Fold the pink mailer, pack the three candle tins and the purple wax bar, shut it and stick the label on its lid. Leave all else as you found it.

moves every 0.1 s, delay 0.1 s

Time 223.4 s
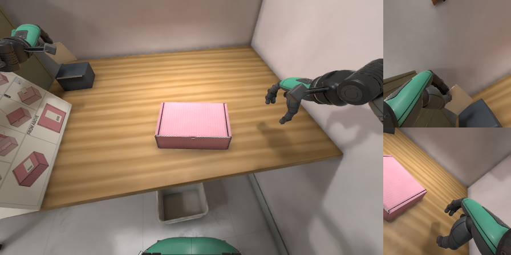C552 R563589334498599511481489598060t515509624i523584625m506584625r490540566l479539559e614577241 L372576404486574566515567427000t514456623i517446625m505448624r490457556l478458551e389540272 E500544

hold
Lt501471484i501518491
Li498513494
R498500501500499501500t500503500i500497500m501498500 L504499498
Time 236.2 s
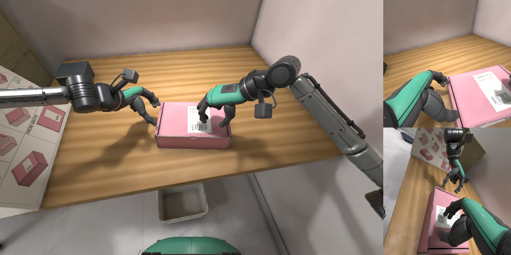C552 R517596328492600504407491537035t515521624i523572625m506572625r490540565l479539559e595581266 L471601341550587500505496400070t515495625i524411626m506411625r490459566l479460559e385530267 E500544

R489518499t500499500 L500515500
R500517498 L500511499
R502515501 L502510498t497498500
R501509509
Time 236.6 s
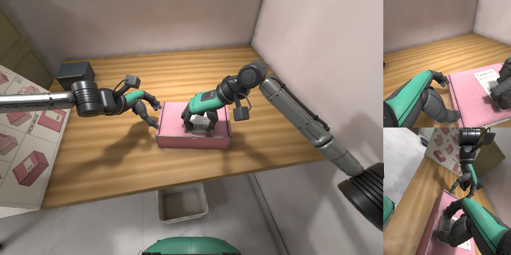C552 R507604329497600502402497520039t515519624i523574626m506574625r490540566l479539560e589583271 L472605342551586499505496400071t519497624i524411626m506411625r490459566l479460559e386532269 E500544

R501508517 Lt495499500
R501507523
R501507526t493501501 Lt495500500
R501507525t492501500 Lt494500500
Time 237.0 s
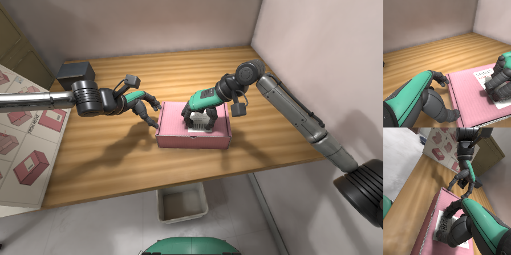C552 R507604335498600502402498520040t521519624i523574626m506574625r490540566l479539560e586582274 L472605342551586498505495400069t518495624i524411626m506411625r490459566l479460559e386532270 E500544

R502507525t491501500
R502507525500500501500t490501500 Lt493500500
R502507525t490500500
R502507525 Lt493500500
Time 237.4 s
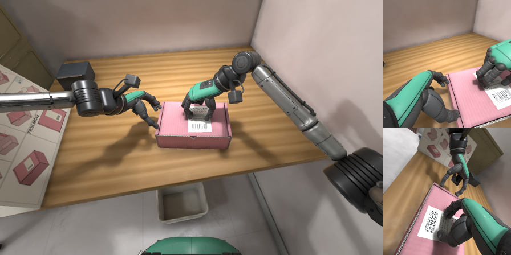C552 R507604343498600501402498520039t518520624i523574626m506574625r490540566l479539560e582579279 L472605342551586498505495400069t517495624i524411626m506411625r490459566l479460559e386532270 E500544

R502507524t491500500 Lt492500500
R501506524i500501500
R503503523t492499500 L501509500
R509487515500503502500 L499501500t492500500
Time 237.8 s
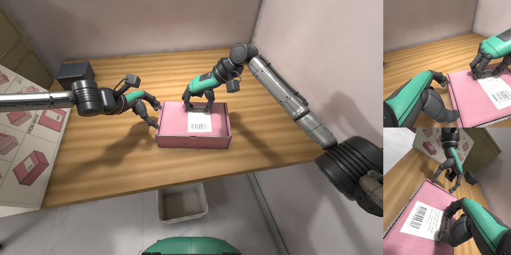C552 R507603352498600501402498520039t515520625i523574626m506574625r490540566l479539560e577576283 L472605342551586498505495400070t516495624i524411626m506411625r490459566l479460559e386531270 E500544

R518470505501508504500 L495493500t492500500
R533466496502515506500t503500500 L490492500
R547474490502521507500t506500500 L486497499t504500500
R554481488502524508500t506500500 L489507499t506500500
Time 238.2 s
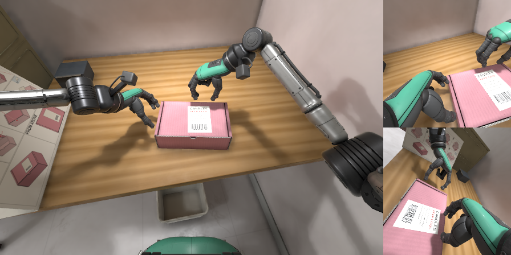C552 R514594354494600502405493531040t509519624i523575626m506574625r490540566l479539560e582574280 L470603341550587499505495400070t509496624i524411626m506411625r490459566l479460559e384531266 E500544

R554484489502524509500 L494514500e500503500
R554486490502524509500 L498518501e503504504
R554485490502524508500 L499519501t501500500
R553484489501524508500 L500518500
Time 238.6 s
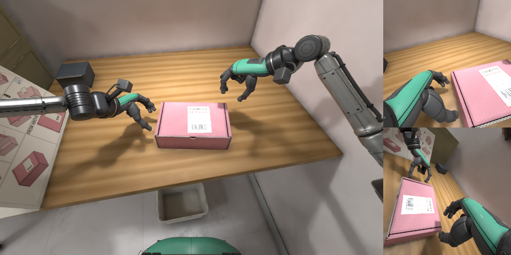C552 R536587350483598510424480561040t515519624i523575626m506574625r490540566l479539560e600578264 L466608341550587499505496400070t514496624i524411626m506411625r490459566l479460559e384533266 E500544

R552484488501524508500 L500517500
R552484489501524508500 L500510500
R549486490501522507500e518495462 L500504500
R531491494501514504500e509499477
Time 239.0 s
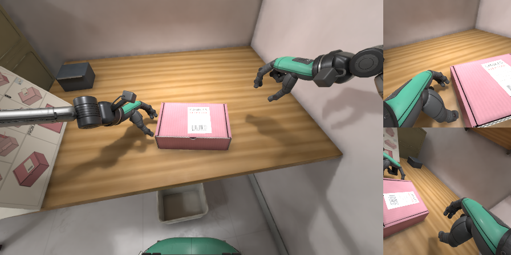C552 R558580346477595520452471583040t515519624i523575626m506574625r490540566l479539560e613575246 L467615341550587499505496400070t515496624i524411626m506411625r490459566l479460559e385536267 E500544

hold
R501500501500501500500
hold
R500501500
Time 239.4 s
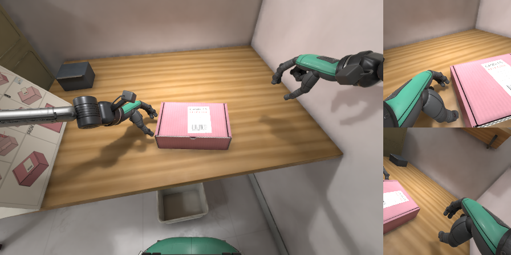C552 R566577344476594524464468588040t515519624i523575626m506574625r490540566l479539560e615574240 L467615341550587499505496400070t515496624i524411626m506411625r490459566l479460559e385536267 E500544

hold
hold
R500501500
hold
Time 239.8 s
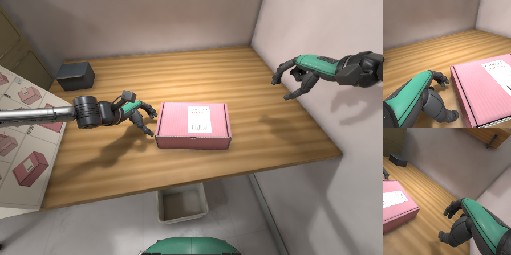C552 R566578344476594524464468588040t515519624i523575626m506574625r490540566l479539560e615575240 L467615341550587500505496400070t515496624i524411626m506411625r490459566l479460559e385536267 E500544

L500500499
hold
hold
hold
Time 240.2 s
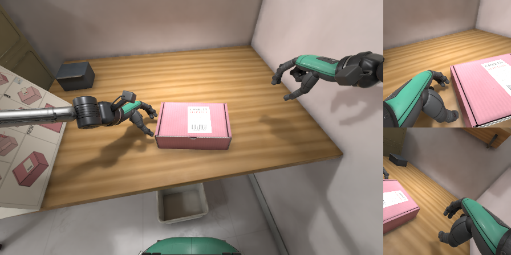C552 R566578344476594524464468588040t515519624i523575626m506574625r490540566l479539560e615575240 L467615341550587499505496400070t515496624i524411626m506411625r490459566l479460559e385536267 E500544

Lt500501500i500499500
Lt500504500i499495500m500497500r500500503l500501501
Lt500510500i498491501m499492501r499499525l501503513
Lt501514499i498486499m498487500r496473551l499491538
Lt501512499m498487500r496448550l493459546
Li499495498r498438526l491438528
